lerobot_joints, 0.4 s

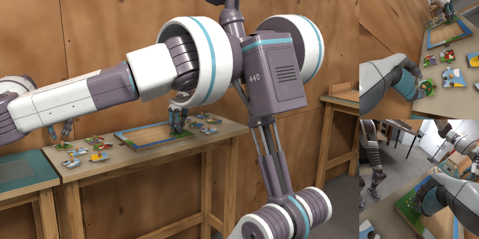R joints 92 52 -85 111 110 -61 -61, 548 -94 39, -4 5 -100, -33 94 6, 1, tips 21 46 153, 34 68 154, 9 67 154. L joints 76 64 -55 89 104 -63 -52, 720 392 69, 1 -3 -100, -43 90 -3, 34, tips 22 -30 153, 33 -85 154, 9 -85 154. Torso joints 479. Base. Camera -664 705 552, 79 -53 -31, -56 -83 -1
{"right_j1.pos": 92.0, "right_j2.pos": 52.0, "right_j3.pos": -85.0, "right_j4.pos": 110.9, "right_j5.pos": 109.6, "right_j6.pos": -61.2, "right_j7.pos": -61.1, "right_grip.pos": 1, "right_thumb_x.pos": 21.5, "right_thumb_y.pos": 45.7, "right_thumb_z.pos": 153.0, "right_index_x.pos": 33.6, "right_index_y.pos": 67.7, "right_index_z.pos": 154.3, "right_middle_x.pos": 9.2, "right_middle_y.pos": 67.1, "right_middle_z.pos": 154.4, "left_j1.pos": 75.7, "left_j2.pos": 64.1, "left_j3.pos": -55.3, "left_j4.pos": 88.7, "left_j5.pos": 104.3, "left_j6.pos": -63.5, "left_j7.pos": -52.0, "left_grip.pos": 29, "left_thumb_x.pos": 21.7, "left_thumb_y.pos": -30.5, "left_thumb_z.pos": 153.4, "left_index_x.pos": 33.1, "left_index_y.pos": -84.7, "left_index_z.pos": 154.4, "left_middle_x.pos": 8.8, "left_middle_y.pos": -85.4, "left_middle_z.pos": 154.4, "t1.pos": 478.8, "forward.pos": 0.0, "left.pos": 0.0, "turn_left.pos": 0.0}

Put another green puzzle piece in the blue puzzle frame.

{"right_j1.pos": 91.9, "right_j2.pos": 52.0, "right_j3.pos": -85.1, "right_j4.pos": 110.9, "right_j5.pos": 109.6, "right_j6.pos": -61.1, "right_j7.pos": -61.3, "right_grip.pos": 23, "right_thumb_x.pos": 21.5, "right_thumb_y.pos": 32.2, "right_thumb_z.pos": 152.9, "right_index_x.pos": 34.3, "right_index_y.pos": 81.1, "right_index_z.pos": 154.6, "right_middle_x.pos": 9.2, "right_middle_y.pos": 83.4, "right_middle_z.pos": 154.2, "left_j1.pos": 73.5, "left_j2.pos": 62.8, "left_j3.pos": -55.4, "left_j4.pos": 87.2, "left_j5.pos": 103.6, "left_j6.pos": -61.6, "left_j7.pos": -53.7, "left_grip.pos": 19, "left_thumb_x.pos": 21.8, "left_thumb_y.pos": -37.0, "left_thumb_z.pos": 153.4, "left_index_x.pos": 33.6, "left_index_y.pos": -79.1, "left_index_z.pos": 154.4, "left_middle_x.pos": 8.8, "left_middle_y.pos": -79.1, "left_middle_z.pos": 154.4, "t1.pos": 478.6, "forward.pos": -0.1, "left.pos": -0.1, "turn_left.pos": 0.0}
